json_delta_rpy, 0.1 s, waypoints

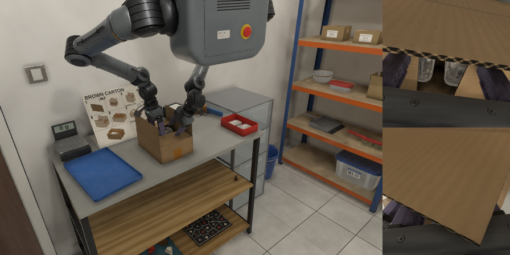R 272 48 135, 53 29 -80, -82 -5 -56, 57. L 333 114 127, 1 -14 -99, 100 6 1, 94. Base. Camera -770 594 714, 76 -47 -44, -54 -84 -3

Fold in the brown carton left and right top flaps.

{"right": {"position": {"x": 4.2, "y": -2.7, "z": 10.0}, "rotation": {"roll": 0.1, "pitch": -0.3, "yaw": -0.1}}, "left": {"position": {"x": 0.0, "y": 0.0, "z": -16.0}, "rotation": {"roll": -0.1, "pitch": 0.4, "yaw": 0.0}}, "base": {"forward": 0.0, "left": -0.1, "turn_left": 0.0}}
